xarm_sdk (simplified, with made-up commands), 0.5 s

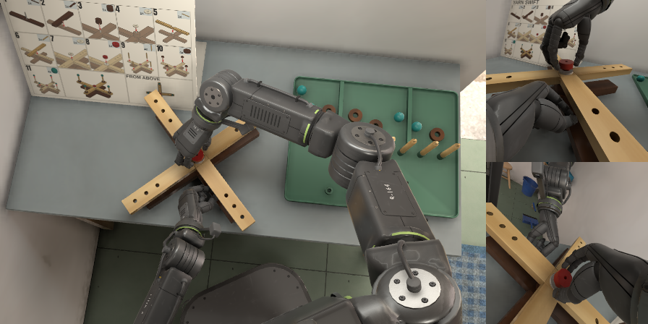R 486 -53 98, -2 2 -100, -34 94 3, 36, tips 13 15 105, 20 64 106, 5 64 106, -8 34 56, -18 33 50. L 403 -52 33, 15 -68 -71, -98 -20 0, 0, tips 15 -33 104, 14 -44 104, 6 -37 61, -8 -34 55, -18 -33 49. Base. Camera 186 -37 1130, 23 -10 -97, -40 -92 0
right.set_servo_cartesian([485.6, -53.2, 98.3, 178.5, -0.4, -160.2])
right.set_gripper_position(381)
right.move_thumb(12.6, 15.1, 104.9)
right.move_index(20.0, 63.8, 105.5)
right.move_middle(5.4, 64.0, 105.7)
right.move_ring(-8.0, 33.7, 55.6)
right.move_little(-17.7, 33.0, 50.0)
left.set_servo_cartesian([402.7, -52.4, 33.4, -179.6, -44.4, -78.5])
left.set_gripper_position(0)
left.move_thumb(15.3, -33.0, 104.0)
left.move_index(14.0, -44.2, 104.2)
left.move_middle(5.5, -36.9, 60.7)
left.move_ring(-7.9, -33.5, 54.7)
left.move_little(-18.2, -33.4, 49.3)
base.move(0.0, 0.0, 0.0)

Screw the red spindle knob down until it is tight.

right.set_servo_cartesian([486.0, -53.2, 96.4, 178.5, -0.5, -167.5])
right.set_gripper_position(103)
right.move_thumb(14.2, 37.4, 99.7)
right.move_index(18.7, 50.3, 103.7)
right.move_middle(4.9, 50.9, 102.5)
right.move_ring(-8.0, 33.7, 53.6)
right.move_little(-17.3, 33.3, 49.3)
left.set_servo_cartesian([402.2, -52.0, 29.2, -179.9, -44.0, -78.3])
left.move_thumb(12.6, -31.9, 103.7)
left.move_index(13.5, -46.4, 105.1)
left.move_middle(5.5, -36.9, 60.4)
base.move(0.0, -0.1, 0.0)
